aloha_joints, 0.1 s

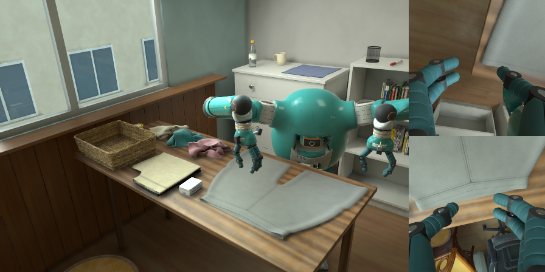R joints 134 76 -76 81 107 -100 -14, 591 -274 954, 8 9 -99, 62 78 12, 49, tips 0 -35 145, 12 31 146, -12 31 146. L joints 139 84 -85 121 -68 90 -43, 440 209 880, 0 0 -100, -33 -94 0, 53, tips 0 37 146, 12 -33 146, -12 -33 146. Torso joints 284. Base. Camera 1670 -179 1557, -89 -21 -40, -20 98 -6
[2.430, 1.473, -1.489, 2.116, -1.185, 1.577, -0.751, 0.42, 0.000, 0.037, 0.146, 0.012, -0.033, 0.146, -0.012, -0.033, 0.146, 2.346, 1.334, -1.320, 1.415, 1.860, -1.750, -0.248, 0.39, 0.000, -0.035, 0.145, 0.012, 0.031, 0.146, -0.012, 0.031, 0.146, 0.284, 0.000, 0.000, 0.000]

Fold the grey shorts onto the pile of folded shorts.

[2.422, 1.442, -1.481, 2.141, -1.185, 1.556, -0.751, 0.43, 0.000, 0.037, 0.146, 0.012, -0.035, 0.146, -0.012, -0.035, 0.146, 2.330, 1.201, -1.333, 1.301, 1.816, -1.737, -0.273, 0.43, 0.000, -0.037, 0.146, 0.012, 0.036, 0.147, -0.012, 0.036, 0.147, 0.284, 0.000, 0.000, 0.000]
